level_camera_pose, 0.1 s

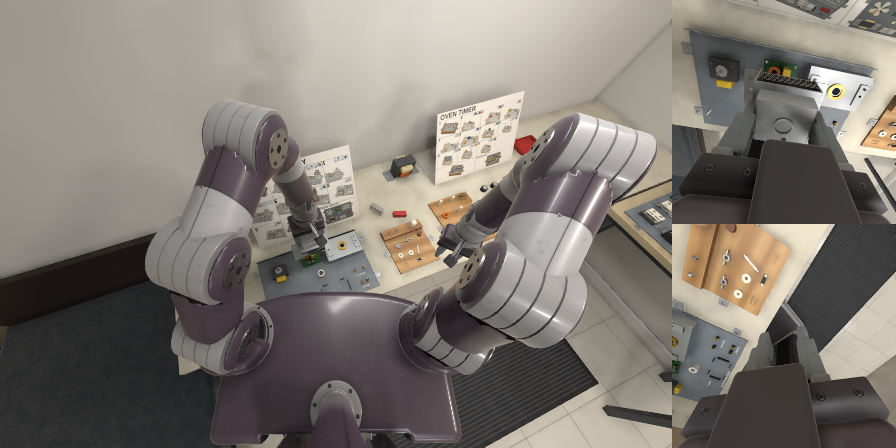R 327 694 279, 0 100 1, 88 0 -47, 32. L -86 715 347, -1 100 0, 93 1 36, 64. Base. Camera 902, 0 87 48, 100 0 0
R582674320500600501588500453032 L479679337499600500593501536064 B500500500

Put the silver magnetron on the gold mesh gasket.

L492678342500600500593500536054
